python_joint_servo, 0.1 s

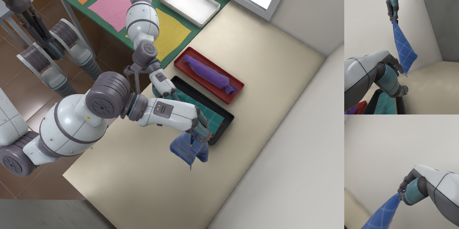R joints 47 19 -34 116 14 -71 28, 729 15 435, 52 19 -83, 78 28 55, 0, tips 20 52 151, 29 67 154, 5 66 152. L joints 5 39 -34 122 -27 -32 73, 558 99 135, 58 -34 -74, -78 5 -63, 45, tips 21 -25 153, 30 -90 155, 6 -91 155. Torso joints 569. Base. Camera 784 -165 1047, -21 27 -94, 78 63 0
right.servo_j([0.827, 0.338, -0.593, 2.033, 0.245, -1.239, 0.497])
right.gripper.move(0.000)
right.move_thumb(0.020, 0.052, 0.151)
right.move_index(0.029, 0.067, 0.154)
right.move_middle(0.005, 0.066, 0.152)
left.servo_j([0.079, 0.687, -0.596, 2.127, -0.471, -0.550, 1.281])
left.gripper.move(0.045)
left.move_thumb(0.021, -0.025, 0.153)
left.move_index(0.030, -0.090, 0.155)
left.move_middle(0.006, -0.091, 0.155)
torso.move(0.569)
base.move(0.000, 0.000, 0.000)

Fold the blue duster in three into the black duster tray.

right.servo_j([0.827, 0.337, -0.594, 2.031, 0.245, -1.238, 0.497])
right.move_thumb(0.024, 0.064, 0.147)
right.move_index(0.029, 0.058, 0.151)
right.move_middle(0.006, 0.065, 0.152)
left.move_middle(0.006, -0.091, 0.154)
